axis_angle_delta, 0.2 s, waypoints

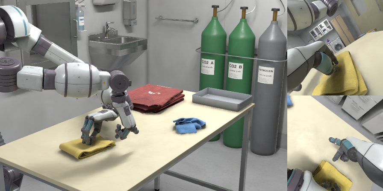R 811 149 80, -57 -1 -82, 82 -1 -57, 0, tips 81 107 104, 25 66 155, 8 54 93. L 694 91 39, -2 -53 -85, 3 85 -53, 4, tips 21 -46 153, 30 -70 154, 6 -71 155. Base. Camera 1885 -1125 764, -56 77 -29, 81 59 0

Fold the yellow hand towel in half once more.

right position: 0.0 0.0 0.0; rotation: 0.57 -0.03 0.82 0.8; thumb: -4.3 -5.4 -0.6; index: -0.5 -0.2 -0.2; middle: 0.0 0.0 0.0
left position: 0.0 0.0 0.2; rotation: -0.98 0.20 0.01 0.4; gripper: 1.6; thumb: 0.0 0.8 0.0; index: 0.0 -0.5 0.0; middle: 0.0 -0.6 0.0
base: 0.0 0.0 0.0
